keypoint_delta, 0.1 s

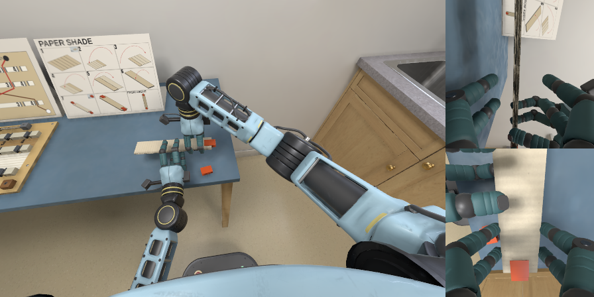R -89 468 362, 1 100 -4, -6 4 100, 45, tips 19 -30 131, 19 31 131, -19 31 131, -19 -31 131. L -161 469 336, -13 0 99, -7 -100 -1, 55, tips 19 36 131, 19 -35 131, -19 -35 131, -19 35 131. Base. Camera 1406, 0 81 59, 100 0 0

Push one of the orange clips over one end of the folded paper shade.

R509500508495502515496500486t500505500i500493499m500493499r500507499 L506493465509482496488491502t500501500i500498500m500498500r500502500
